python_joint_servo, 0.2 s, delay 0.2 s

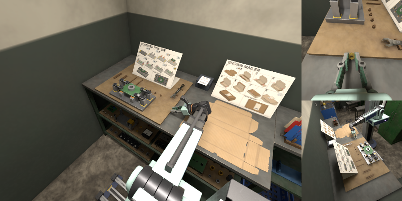R joints 89 78 54 54 56 -83 76, 251 -553 40, 82 1 -57, 6 -100 7, 16. Torso joints 658. Base. Camera 1 102 792, 41 -59 -70, -83 -56 0
arm.servo_j([1.547, 1.360, 0.054, 0.054, 0.981, -1.440, 1.322])
arm.gripper.move(0.016)
torso.move(0.658)
base.move(0.000, 0.000, 0.000)

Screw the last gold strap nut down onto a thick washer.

arm.servo_j([1.491, 1.433, 0.048, 0.048, 0.863, -1.428, 0.847])
arm.gripper.move(0.008)
